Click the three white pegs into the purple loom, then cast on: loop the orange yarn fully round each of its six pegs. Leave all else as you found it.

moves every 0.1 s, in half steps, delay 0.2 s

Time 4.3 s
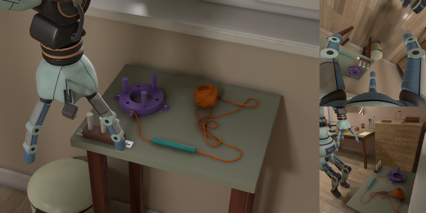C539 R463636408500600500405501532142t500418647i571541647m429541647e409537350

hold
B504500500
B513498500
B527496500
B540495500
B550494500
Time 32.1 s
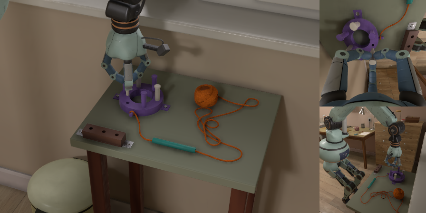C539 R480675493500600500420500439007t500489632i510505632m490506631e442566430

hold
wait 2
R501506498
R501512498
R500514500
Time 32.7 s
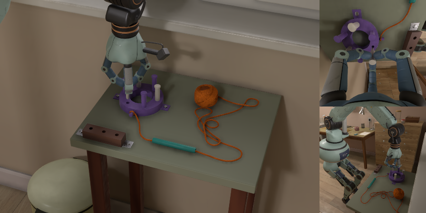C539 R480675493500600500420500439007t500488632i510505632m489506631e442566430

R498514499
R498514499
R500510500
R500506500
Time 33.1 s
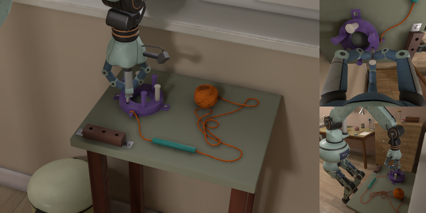C539 R480678493500600500420500439007t500488632i510505632m489506631e442567431

hold
hold
Rt500504498i494497496m505497497
Rt500506497i492495494m508496495
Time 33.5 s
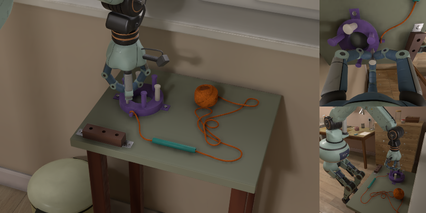C539 R480680493500600500420500439007t500488632i510505632m489506631e442568431

R500508500t500509494i487493490m512493491
R500516500t500508495i489494492m511494492
R500524500t500509494i487493490m512493491
R500526500
R500528500m512492491
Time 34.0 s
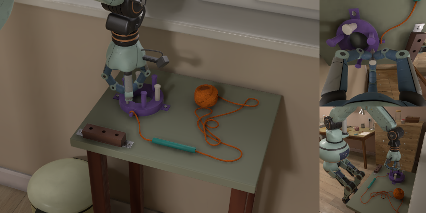C539 R480681493500600500420500439007t500489631i510505632m490506631e443569432

R500530500
R499526497
hold
hold
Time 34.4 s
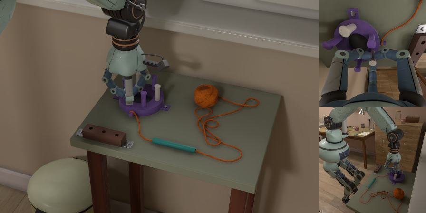C539 R480683493500600501420501439007t500489630i510505630m490506630e443570432

R499512497
R499502497
R501498498
R501496498
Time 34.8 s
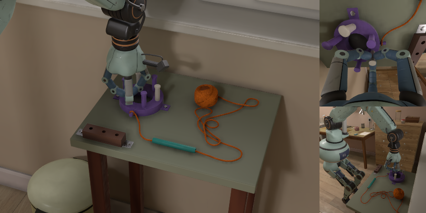C539 R480683493500600500420500439007t500489631i510505631m490506630e443570432

R500496500i486493489m513493490
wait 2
R500498500t500505497i493496495m507496495
R500500500t500499500i499500500m501500500
Rt500498500i502501500m498501500
Rt500496500i504502500m496502500
Rt500492500i508505500m493504500
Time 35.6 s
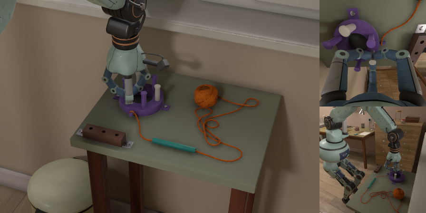C539 R480683493500600500420500439008t500488632i510505632m490506631e443570432

R500500500t500492501m493504501
R500488500t500495501m495502501
R501474498m498501501
R504452495
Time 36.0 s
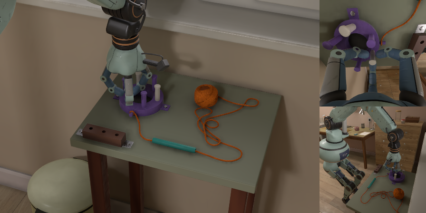C539 R480683493500600500420500439022t500481632i516509632m484509632e443570432

R514438486500504500500t500496500i503502500m497502500
R538454463500516500500
R559482439500526500500m497502500
R570500428499528502500
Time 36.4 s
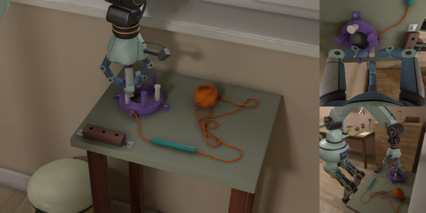C539 R481673491500600500420500440028t500478633i519510632m481511632e442564429

R573504425499530502500
R573504425498530499500
R573506425498530499500
R569512430500530500500
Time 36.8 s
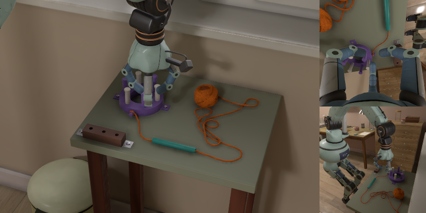C539 R495671477499600501409500458034t500475633i521512632m479512632e448560422

R562524438500526500500
R544542457498518499500
R526554476498510499500
R511548489
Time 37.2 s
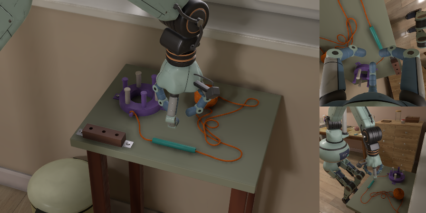C539 R510674461499600501402499479034t500475633i521512632m478512632e456561416

R501534496501502498500
R500516500
R500506500
hold
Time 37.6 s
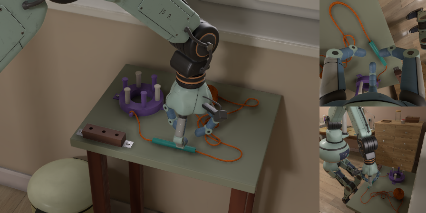C539 R514684458500600500401500484034t500475633i521512632m478512632e460566417

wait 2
R500508500500498500500
R500516500
R500524500
R502528501
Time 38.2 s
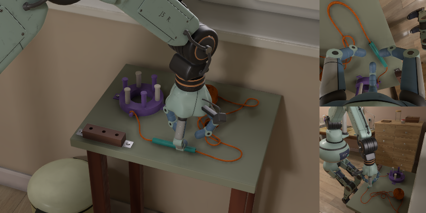C539 R514685458500600500401500483034t500475633i521512632m478512632e460567417

R500526500500498500500
R500520500
R500508500500500500500
hold
